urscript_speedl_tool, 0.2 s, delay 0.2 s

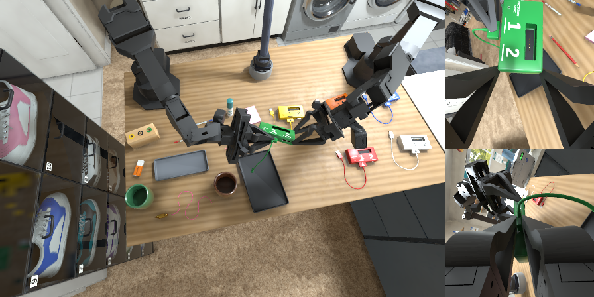R 110 497 222, 96 26 9, -19 85 -49, 5. L 189 518 235, -71 65 -25, 23 56 79, 54. Camera 748, -2 93 37, 100 3 0

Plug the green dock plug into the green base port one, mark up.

speedl(in_tool([-0.010, -0.005, 0.004, 0.00, -0.01, -0.01]), a=5) # right
rq_move(253) # right
speedl(in_tool([0.003, -0.003, -0.002, 0.01, 0.02, -0.04]), a=5) # left
rq_move(61) # left
